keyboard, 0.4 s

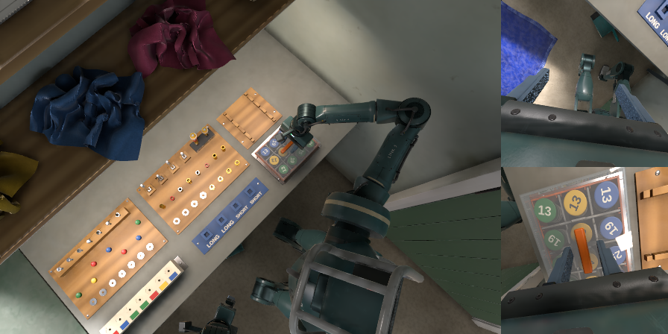R 136 1168 353, -18 97 -18, -71 0 70, 40. L -84 1009 -216, 0 100 0, 38 -1 93, 110. Base. Camera 1239, 0 97 23, 100 0 0

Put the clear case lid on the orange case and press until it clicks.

R> r68 z20
